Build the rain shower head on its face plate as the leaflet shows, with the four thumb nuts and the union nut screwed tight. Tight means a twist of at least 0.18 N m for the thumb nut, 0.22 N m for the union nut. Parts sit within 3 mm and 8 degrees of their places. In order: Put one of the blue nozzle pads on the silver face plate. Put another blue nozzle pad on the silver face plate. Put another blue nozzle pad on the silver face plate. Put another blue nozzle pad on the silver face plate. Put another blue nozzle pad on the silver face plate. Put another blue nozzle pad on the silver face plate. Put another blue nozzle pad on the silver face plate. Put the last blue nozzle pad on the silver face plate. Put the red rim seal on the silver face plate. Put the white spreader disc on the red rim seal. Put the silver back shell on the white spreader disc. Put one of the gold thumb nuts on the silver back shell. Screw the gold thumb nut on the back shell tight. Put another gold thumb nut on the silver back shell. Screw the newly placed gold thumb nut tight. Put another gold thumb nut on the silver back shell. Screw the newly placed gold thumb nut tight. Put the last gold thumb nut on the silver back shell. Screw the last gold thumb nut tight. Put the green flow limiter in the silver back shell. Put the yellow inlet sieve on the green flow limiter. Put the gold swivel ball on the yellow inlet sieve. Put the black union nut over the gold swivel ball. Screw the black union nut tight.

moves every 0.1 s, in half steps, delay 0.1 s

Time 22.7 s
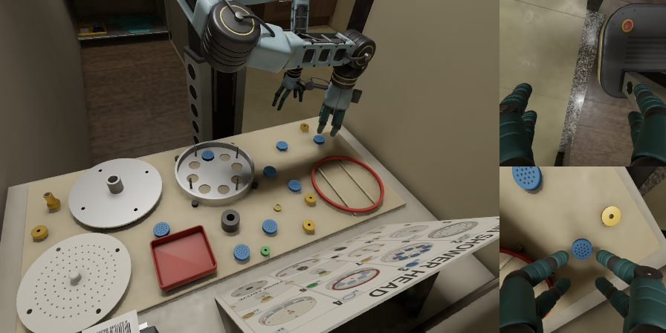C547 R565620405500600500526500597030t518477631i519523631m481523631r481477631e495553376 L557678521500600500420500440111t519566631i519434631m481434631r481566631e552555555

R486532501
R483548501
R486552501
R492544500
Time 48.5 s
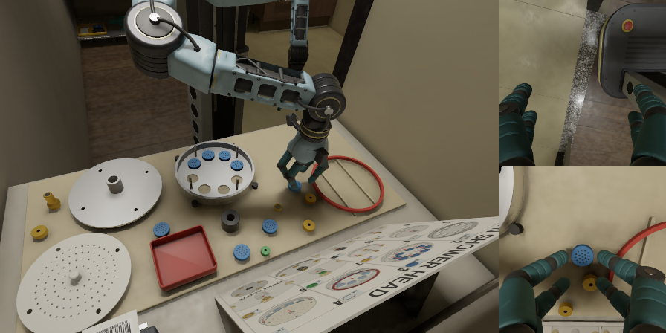C547 R540624358500600500589500546031t519477631i519524631m481524631r481476631e465551364 L557678521500600500420500440111t519566631i519434631m481434631r481566631e552555555

R496538504
R497526503t500505500i500495500m500495500r500505500
R499514501t500511500i500489500m500489500r500511500
Ri500489500m500489500r500511500
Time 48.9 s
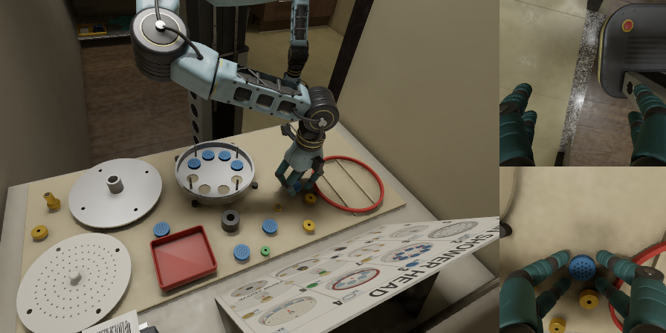C547 R539631359500600500586500551026t518479631i519522631m481521631r481479631e466554365 L557678521500600500420500440111t519566631i519434631m481434631r481566631e552555555

Rt500503499i500495499m500495499r500505499
R497500500t500506497i500490496m500490496r500510496
Rt500510496i500486494m500485494r500514494
hold
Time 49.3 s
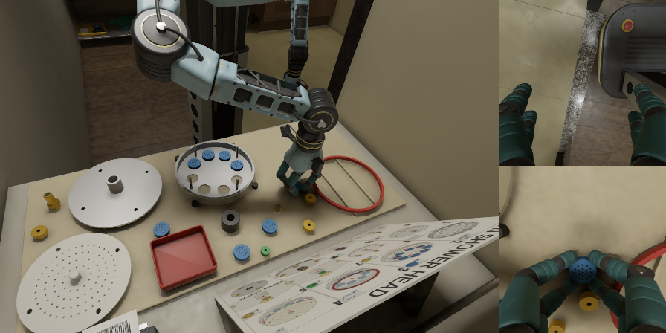C547 R539632359500600500586500551010t519487630i519513630m481512630r481487630e466554366 L557678521500600500420500440111t519566631i519434631m481434631r481566631e552555555

Rt500506498m500490496r500512495
hold
Rt500505499i500487495m500492497r500514495
R499498501
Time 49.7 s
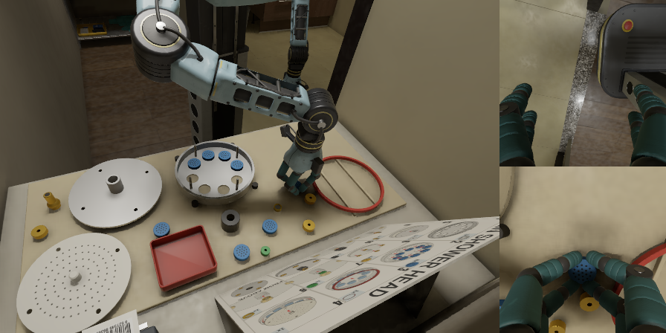C547 R539632359500600500586500551003t519492628i519512629m481507628r481488629e466554366 L557678521500600500420500440111t519566631i519434631m481434631r481566631e552555555

R499488501m500491496
R499474501t499506498i500486495r500514494
R500466500t499505498i500487496m500492497r500513495
R494462500t499504498i500489496m500493497r500511495
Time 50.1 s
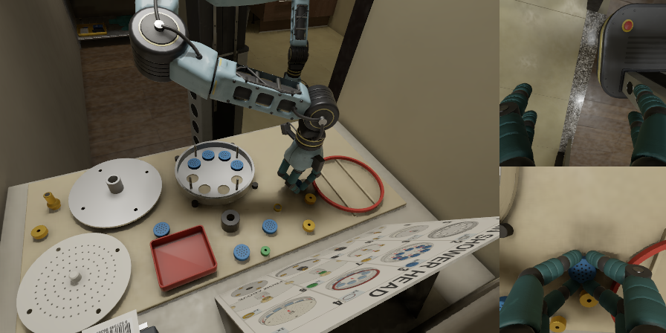C547 R539629359500600500586500551003t520492630i519511630m481507629r481489630e466554365 L557678521500600500420500440111t519566631i519434631m481434631r481566631e552555555

R470450500500502500500t499504499i500491497m500494498r500509497
R441440503500504500500t498503499i500493497m500496498r500507497
R400446504501508501500t498502499i500494498m500497499r500506498e400464483
R370462505501510501500t498502499i500495498m500498499r500505498e375460493
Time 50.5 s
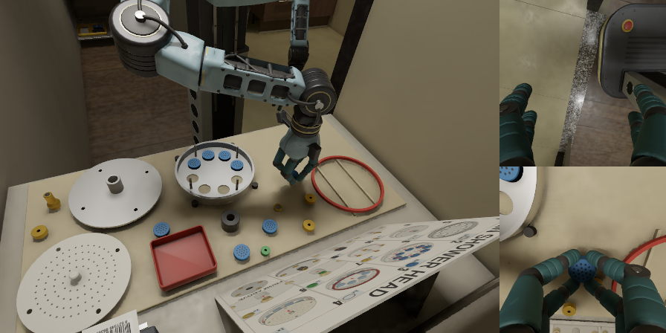C547 R534620359501600499587500550005t520490630i519511631m481509629r481489630e460551363 L557678521500600500420500440111t519566631i519434631m481434631r481566631e552555555

R349482505501512501500t498501500i500497499m500499500r500504499e360458507
R336494507501512501500
R333498507501514501500
R333500507501514501500r500503499
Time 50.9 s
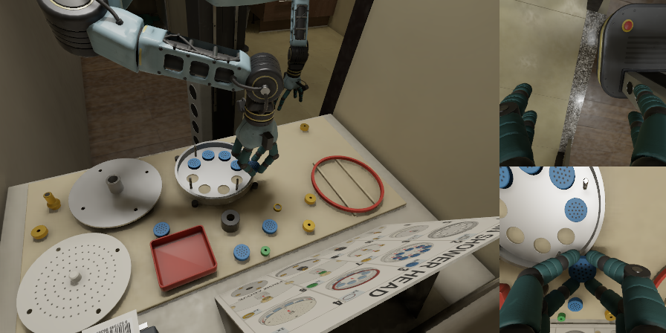C547 R508617360501600499590500544006t520490631i519512631m481510630r481489631e437544364 L557678521500600500420500440111t519566631i519434631m481434631r481566631e552555555

R346500508501512501500t499500500i500498499m500499500
R363500507503510503500r500502499
R394502505503508503500m500500501
R425506503501506501500i500499500r500501500
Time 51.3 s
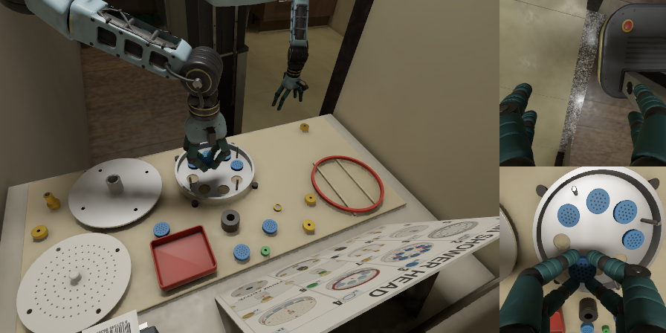C547 R482617361501600499593499537006t520489631i519512631m481510630r481488631e415532373 L557678521500600500420500440111t519566631i519434631m481434631r481566631e552555555

R459526501
R483546501t498500500
R496556502
R500550500
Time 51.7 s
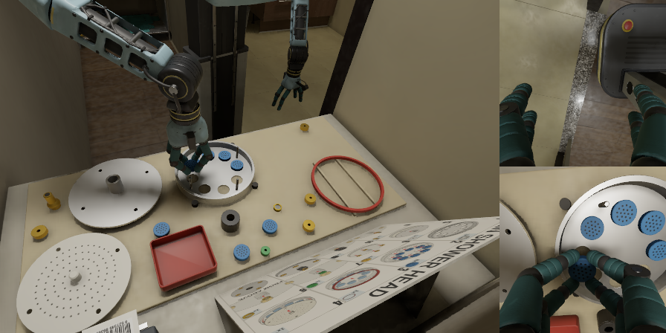C547 R475622361501600500594499535007t520489631i519512631m481511631r481488631e410528376 L557678521500600500420500440111t519566631i519434631m481434631r481566631e552555555

R500536500
R500522500t499501500
hold
R501504501
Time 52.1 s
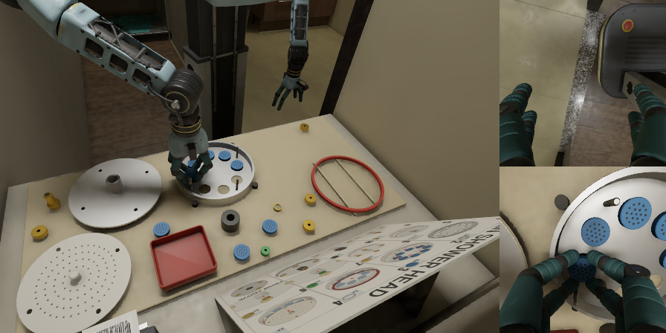C547 R475628361500600500594500535007t520489631i519512631m481511631r481488631e412532375 L557678521500600500420500440111t519566631i519434631m481434631r481566631e552555555

hold
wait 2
R501504501
R501508501
R501510501
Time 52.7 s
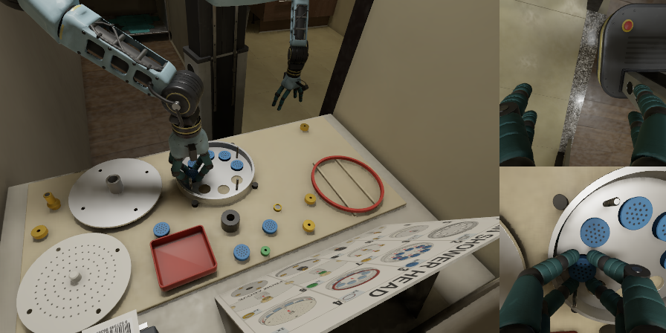C547 R475629361500600500594500535007t520489631i519512631m481511631r481488631e412532375 L557678521500600500420500440111t519566631i519434631m481434631r481566631e552555555

R500510500m500500499
Rt499499500i500501500m500502500r500500499
Rt499495500i500504500m500505500r500496500
Rt499492500i500506500m500508500r500494500
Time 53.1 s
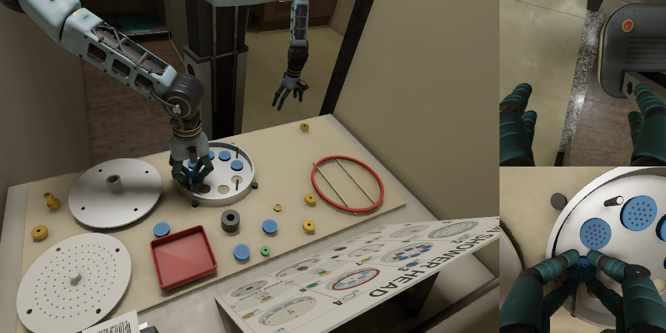C547 R475631361500600500594500535008t520489631i519513631m481512631r481487631e413533375 L557678521500600500420500440111t519566631i519434631m481434631r481566631e552555555

Ri500506500r500494500
Rt499495500i500505500r500495500
Rt499498500i500502500r500495500
R500502500
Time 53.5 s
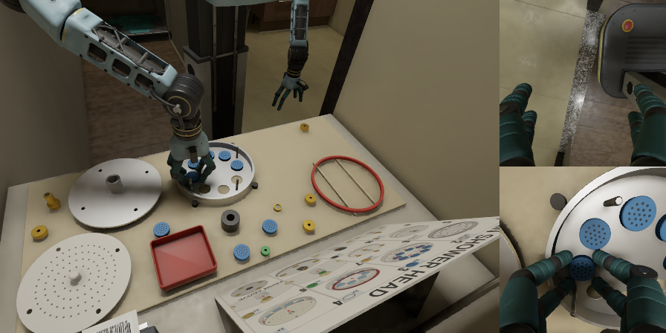C547 R475631361500600500594500535022t519481631i519519631m481519631r481483631e413533375 L557678521500600500420500440111t519566631i519434631m481434631r481566631e552555555

R500500500t500496500i500503500m500504500r500492500
R501496501r500491500
R503492503t500496500r500491501
Rm500501500r500492501
Rt501500500
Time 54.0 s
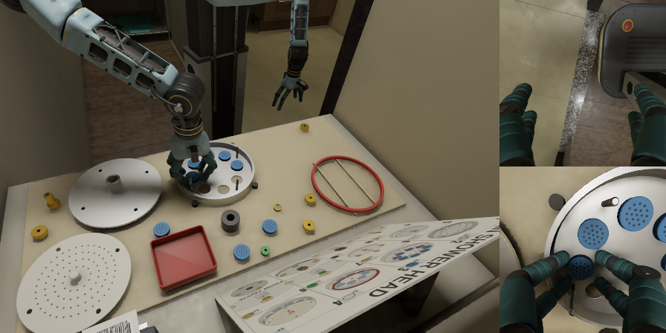C547 R476630361500600500594500535029t518477631i519522631m481522631r481478630e413533375 L557678521500600500420500440111t519566631i519434631m481434631r481566631e552555555

Rt500501500r500495501
Rr500496501
hold
R500498500t500499500i500502499m500502500r500495501
R500488500
R500472500t500497500i500503500m500503500r500494501
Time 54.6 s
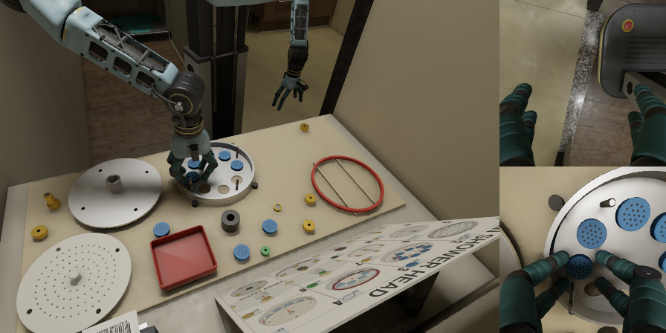C547 R476629362500600500594500535029t518477631i519522631m481523631r481476631e413533375 L557678521500600500420500440111t519566631i519434631m481434631r481566631e552555555

R500452500t500498500r500494501
R498440496t500501500i500500501m500499500r500499500
R493446475t500505499i500494498m500493498r500508498
R484462443501498501500t500501500i500499500m500498500r500506499
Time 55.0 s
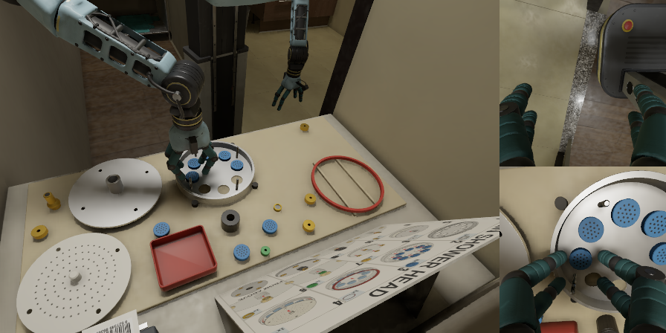C547 R476623361501600500594500535034t518475631i519525631m481525631r481470632e411530376 L557678521500600500420500440111t519566631i519434631m481434631r481566631e552555555

R474480402501494501500t500502499i500495499m500496499r500505499
R465492367500492500500t500499501i500502501m500502501r500501501
R458502348500490500500
R460508347499490501500
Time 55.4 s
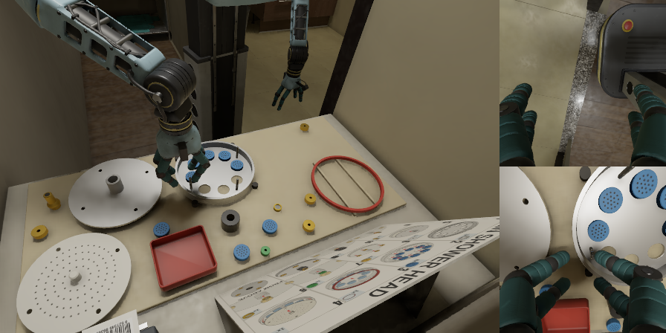C547 R472618347500600500593500538027t518478630i519521631m481521630r481477631e410528376 L557678521500600500420500440111t519566631i519434631m481434631r481566631e552555555

R469510379497492500500i500501500
R480510418497494500500
R489508458
hold
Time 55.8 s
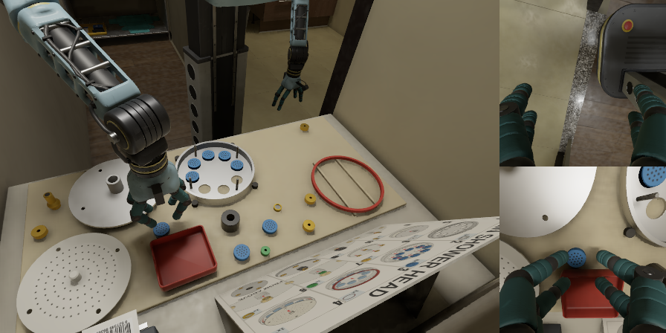C547 R466620325500600501591499542030t518477631i519523631m481523631r481476631e415532372 L557678520500600500420500440111t519566631i519434631m481434631r481566631e552555555

hold
hold
hold
R497520503
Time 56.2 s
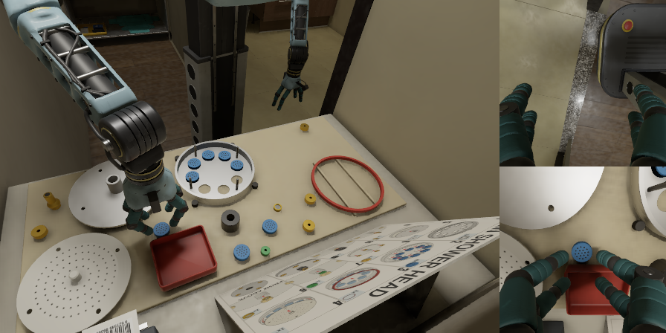C547 R465620322500600500590500543030t518477631i519523631m481523631r481476631e416533372 L557678521500600500420500440111t519566631i519434631m481434631r481566631e552555555

R495540506e510508495
R496552507e514514494
R498550506e514514494
R499538504
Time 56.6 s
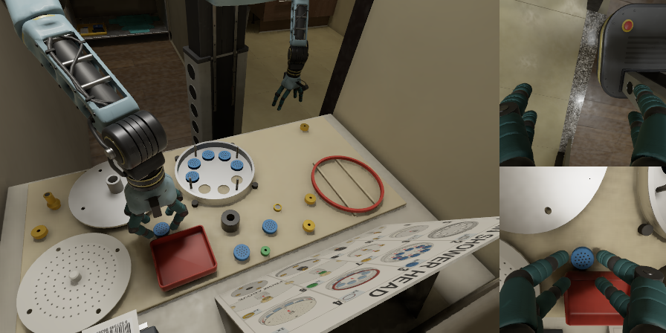C547 R464626323500600500590500543030t518477631i519523631m481523631r481476631e418534371 L557678521500600500420500440111t519566631i519434631m481434631r481566631e552555555

R499524501t500507500i500494500m500494500r500507500
R500512500t500503499i500498499m500498499r500503499
R500508500t500506498i500492498m500492498r500509497
Rt500505500i500496500m500495500r500506500
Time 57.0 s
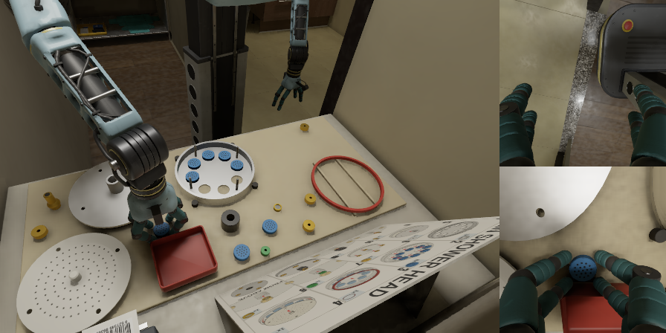C547 R464631323500600500590500543023t518481631i519520631m481520631r481480631e419536370 L557678520500600500420500440111t519566631i519434631m481434631r481566631e552555555

Rt500504501m500497501r500504501
Rt500503501i500498501m500497501r500503501
Rt500499500i500496500m500496500r500503500
Rt500499500i500496500
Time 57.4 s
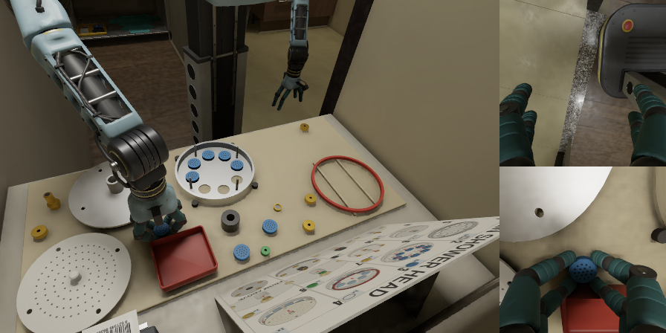C547 R464632323500600500590500543015t518485631i519517631m481516631r481485631e419536370 L557678521500600500420500440111t519566631i519434631m481434631r481566631e552555555

Rt500505498i500496498m500496498r500505498
Rt500509497i500491496m500491496r500511496
R501496501t500509497i500490496m500490496r500512495
R500486503i500490496m500490496
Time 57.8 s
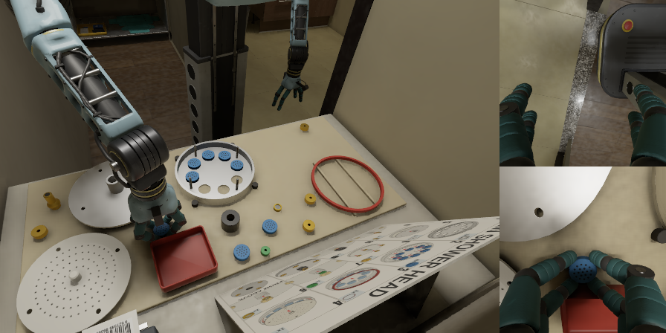C547 R464632323500600500590500543011t519487630i519514630m481513630r481488631e419536370 L557678521500600500420500440111t519566631i519434631m481434631r481566631e552555555

R500474503
R499462501i500495498
R503456503500502500500m500491497
R517450517500508500500i500496499m500492497
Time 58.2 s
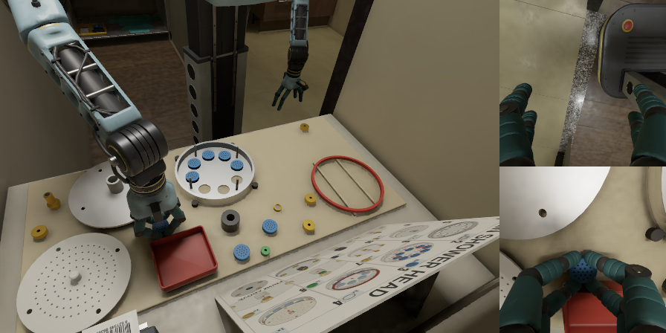C547 R464628323500600500590500543002t519491629i519509628m481510629r481491629e418535371 L557678521500600500420500440111t519566631i519434631m481434631r481566631e552555555

R535450536500518500500t500503499m500495498
R559460560500532500500
R577472576500542500500t500503499i500494497
R590484591501548501500t500504499i500493497m500495498r500507497
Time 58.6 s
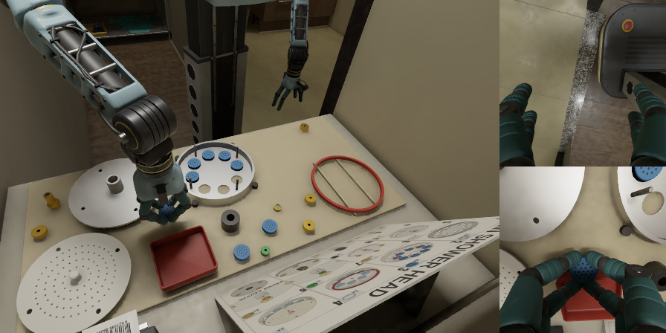C547 R469620328500600499594500534003t519491629i519510629m481507628r481492629e416532372 L557678521500600500420500440111t519566631i519434631m481434631r481566631e552555555

R595488598503552500500t499505498i500492496m500493497r500509496
R598490600501554499500i500492497m500494498r500509497
R596492599501554499500t499504499i500493498r500507498
R589494593501550499500i500495498m500496498r500506498e548530479
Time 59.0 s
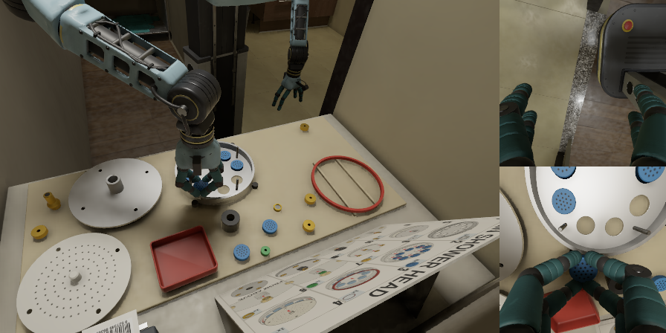C547 R485618344500600500600500505002t519492629i519510629m481507628r481493629e419535370 L557678521500600500420500440111t519566631i519434631m481434631r481566631e552555555

R579496583501544499500t500503499i500495498m500497499r500505498e547528480
R562500563501534499500t500501500i500497499m500499500r500502499
R542506546501524499500i500499500m500501501r500501500
R523526526501514499500t499500500i500499500m500502501r500499500
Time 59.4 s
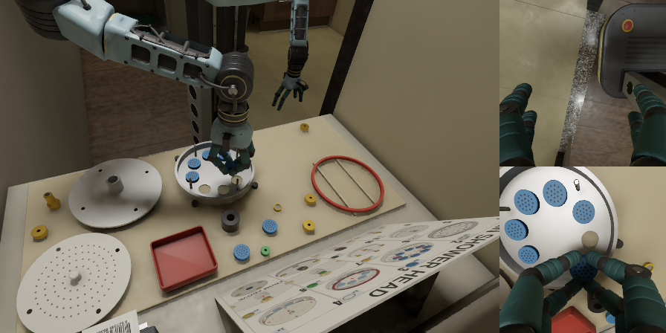C547 R500617359500600500597500478003t519491630i519511630m481508629r481493629e427540367 L557678521500600500420500440111t519566631i519434631m481434631r481566631e552555555

R509546514t499499500i500501500
R502554504500502500500m500503501r500498501
R500550500
R500536500
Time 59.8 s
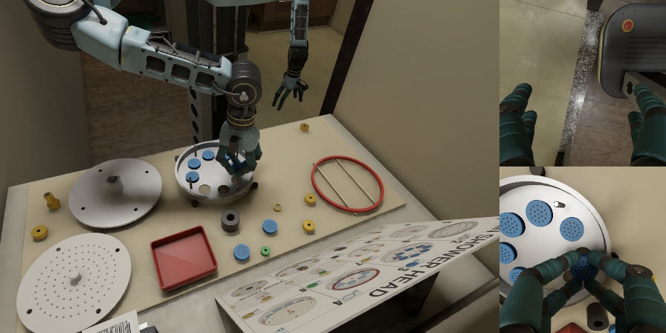C547 R503623362500600500596500471007t519490630i519513630m481509630r481491630e431544366 L557678521500600500420500440111t519566631i519434631m481434631r481566631e552555555

R500524500t500501500i500498500m500499500r500501500
Rt500502499i500497499m500498499r500502499
Rm500497499
R499500501
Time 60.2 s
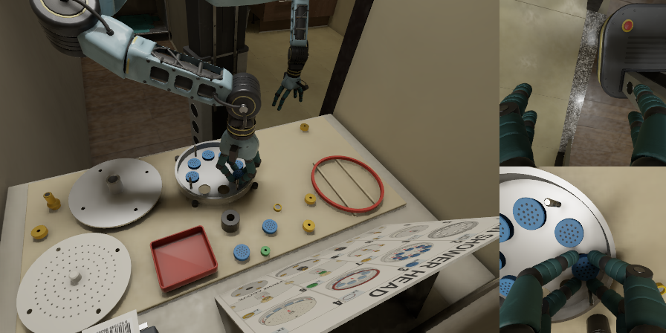C547 R503628362500600500596500472008t519488631i519513631m481512631r481491630e432546367 L557678521500600500420500440111t519566631i519434631m481434631r481566631e552555555

hold
Rt500503499r500502499
Ri500496499m500496499
R496504499t500504499m500496498r500503499
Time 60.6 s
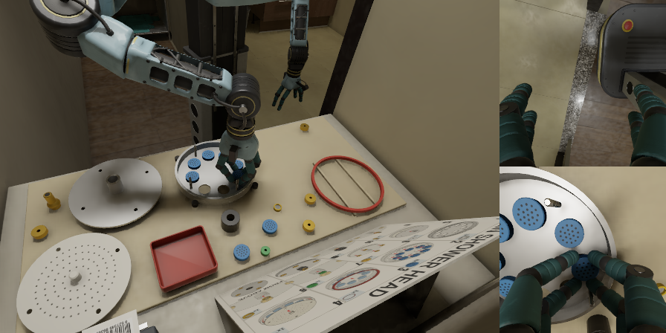C547 R503629362500600500596500472009t519488631i519514631m481512631r481491630e432546367 L557678521500600500420500440111t519566631i519434631m481434631r481566631e552555555

R493508499
R492512500
R494510500t499503499m500498499r500502499
Rt499500500i500497499m500501500r500499500
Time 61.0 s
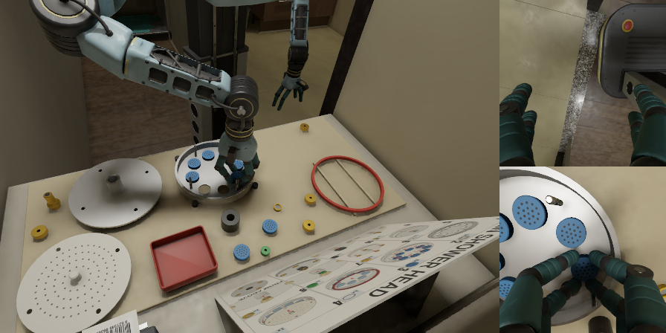C547 R502630362500600500596500472009t519489631i519515631m481510630r481491630e431546367 L557678521500600500420500440111t519566631i519434631m481434631r481566631e552555555

R500504500t499496500i500501500m500505501r500494501
Rt500493500i500503500m500508501r500491501
Rt500493500i500504500m500509501r500491501
Rm500509501
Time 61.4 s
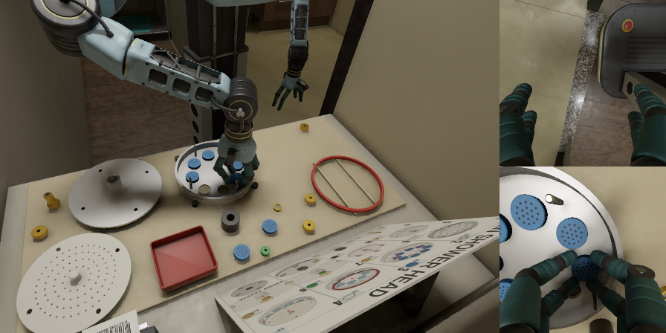C547 R502631362500600500596500472015t519485631i519516631m481512630r481486631e431546367 L557678521500600500420500440111t519566631i519434631m481434631r481566631e552555555

Ri500503500m500507501r500498500
Rm500503501
Rt500497500i500506500m500505500r500496500
R497496500
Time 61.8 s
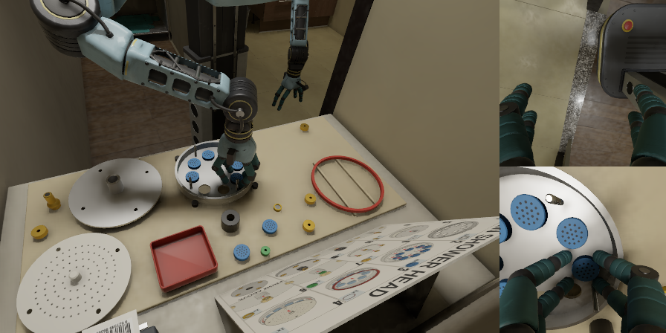C547 R502631362500600500596500472023t519481631i519519631m481520631r481481631e431546367 L557678521500600500420500440111t519566631i519434631m481434631r481566631e552555555

R496492502i500503500m500505500
R496492502i500500499
Ri500499500m500501500
Rm500499500
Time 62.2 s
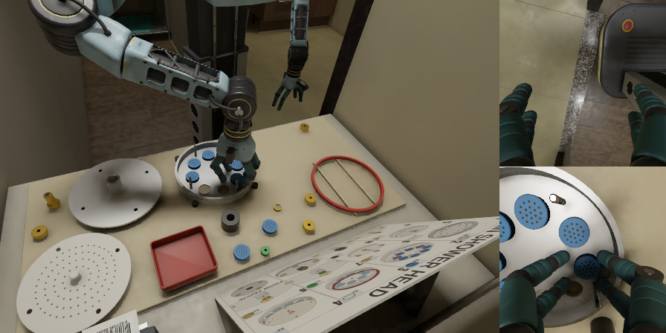C547 R501630362500600500596500472029t519478631i519524631m481524631r481477631e431546367 L557678521500600500420500440111t519566631i519434631m481434631r481566631e552555555

R499498501
Rm500498500
R499496501t500498500i500501500m500501500r500499500
R500486500m500501500
R500472500t500497500i500503500m500502500r500497500
R500454500i500502500m500502500r500498500
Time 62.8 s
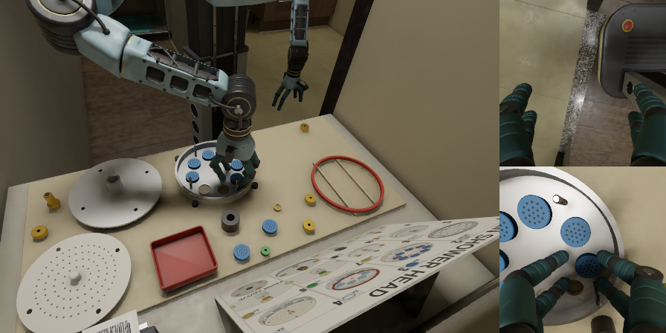C547 R501629362500600500596500472031t519476631i519523631m481524631r481477631e430545367 L557678521500600500420500440111t519566631i519434631m481434631r481566631e552555555

R501442499500504500500t500501500i500499500m500499500r500501500
R508446488500518500500m500499500
R517460472500538500500r500501500
R527480452501564501500
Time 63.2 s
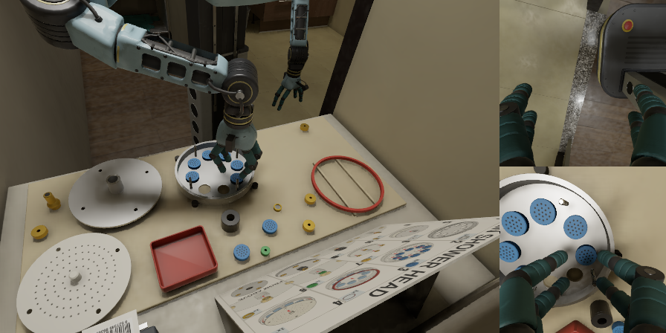C547 R501620361500600500595500469032t519476631i519524631m481524631r481476631e429542367 L557678521500600500420500440111t519566631i519434631m481434631r481566631e552555555

R536492438501584501500e539508486
R541498427500598500500
R546498421500606500500
R548500419499608499500
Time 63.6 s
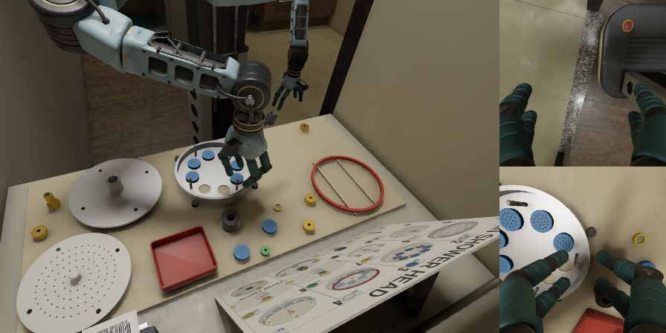C547 R507618352499600501572501430030t519477631i519523631m481524631r481476631e434544365 L557678521500600500420500440111t519566631i519434631m481434631r481566631e552555555

R546500421499608499500
R542504425499600499500
R537508434499590499500
R528510450497570500500
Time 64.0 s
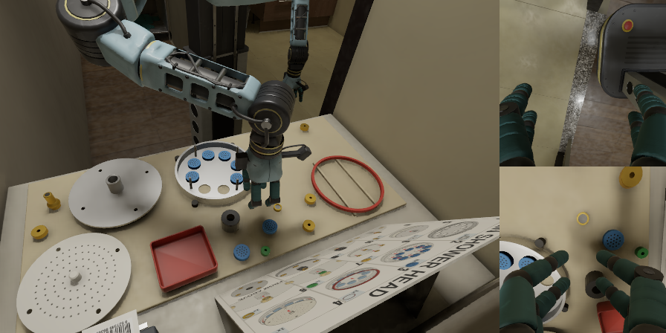C547 R515618338500600501515501401030t519477631i519523631m481524631r481476631e445547363 L557678521500600500420500440111t519566631i519434631m481434631r481566631e552555555

R519512466497548500500
R509508481497526500500
hold
R501500499499504499500
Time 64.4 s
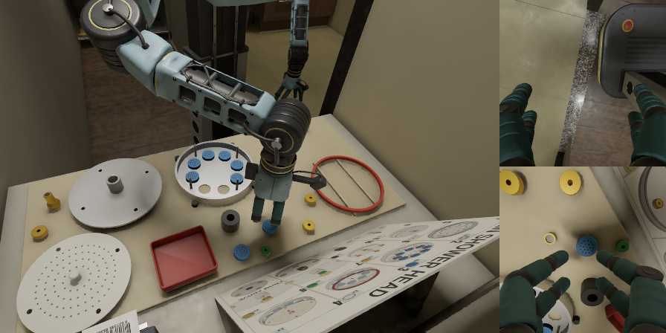C547 R519620330500600501481501402030t519477631i519523631m481524631r481476631e452549363 L557678520500600500420500440111t519566631i519434631m481434631r481566631e552555555

hold
hold
R507522498e514502499
R515542495
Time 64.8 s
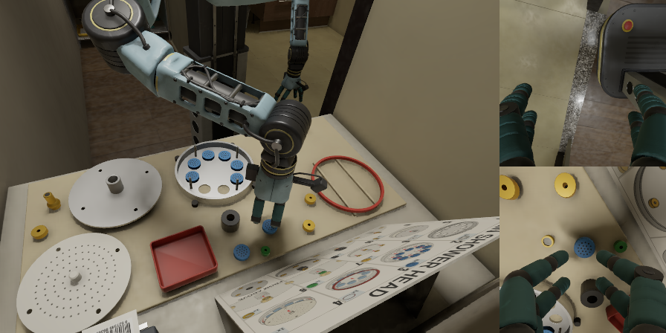C547 R519620330500600501480501402030t519477631i519523631m481524631r481476631e452550363 L557678521500600500420500440111t519566631i519434631m481434631r481566631e552555555

R517552493
R511548494
R504536498
R500526500t500506500i500494500m500495500r500507500
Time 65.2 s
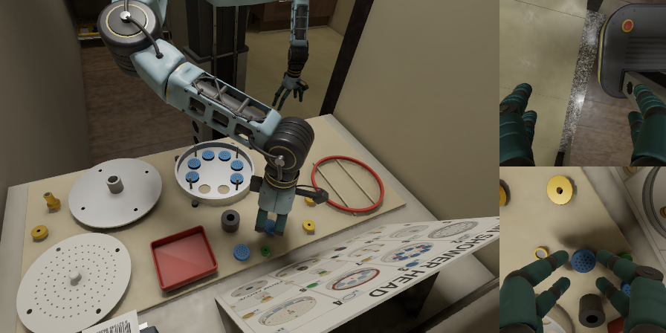C547 R522628329500600501480501402030t519477631i519523631m481524631r481476631e457552364 L557678520500600500420500440111t519566631i519434631m481434631r481566631e552555555

R499514501t500511500i500489500m500488500r500512500
R499508501t500502500i500498500m500498500r500503500
Rt500505498i500492497m500492498r500508497
Rt500501500i500498500m500499500r500502500
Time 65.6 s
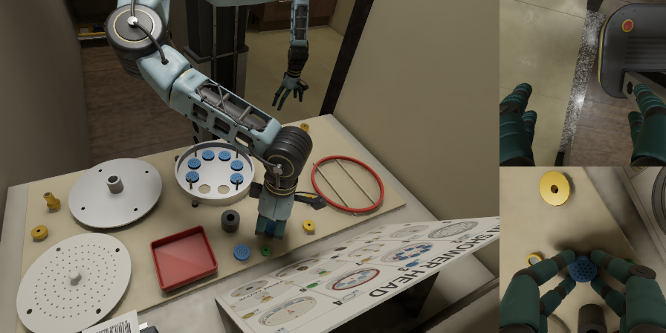C547 R522631329500600501480501402016t519484631i519516631m481517631r481484631e459553364 L557678521500600500420500440111t519566631i519434631m481434631r481566631e552555555

Rt500506499i500492498m500493498r500508498
Rt500508498i500488496m500488496r500513496
Rt500510496i500485494m500485494r500516493
Ri500486494m500488495
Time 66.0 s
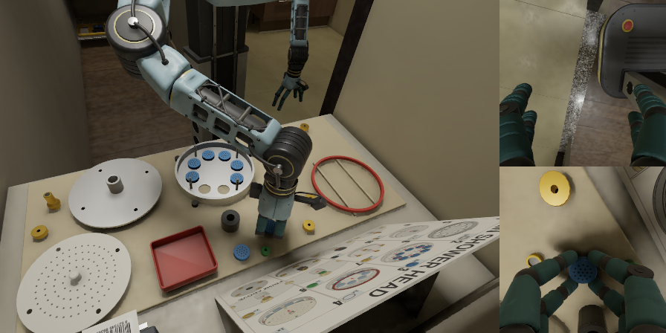C547 R522632329500600501480501402009t519488630i519513630m481513630r481487631e459553364 L557678521500600500420500440111t519566631i519434631m481434631r481566631e552555555

Rt500507497i500486494m500489495r500515493
R499496501i500486494m500492497r500515494
R499486501
R499474501
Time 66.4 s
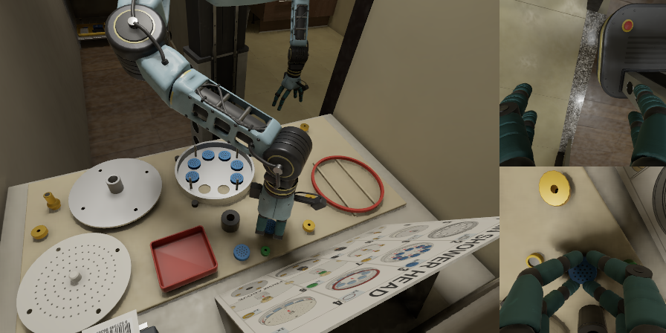C547 R522632329500600501480501402003t519493628i519512630m481507628r481489630e459553364 L557678521500600500420500440111t519566631i519434631m481434631r481566631e552555555

R499466501
R495462503m500491496
R477452514
R452444530500502500500
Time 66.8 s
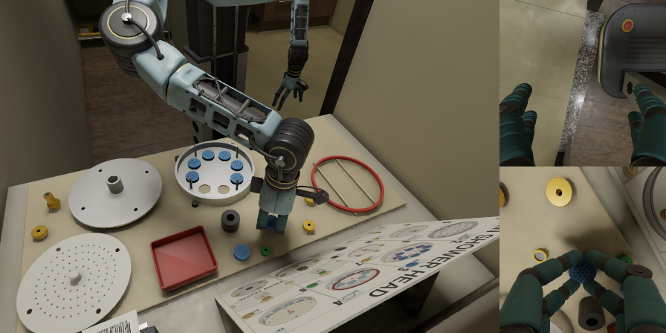C547 R522627329501600500480501402003t520492628i519512630m481508629r481489630e457552364 L557678521500600500420500440111t519566631i519434631m481434631r481566631e552555555

R424450550500504500500
R399466565501506501500
R383482575501508501500e374458522
R376492580501508501500
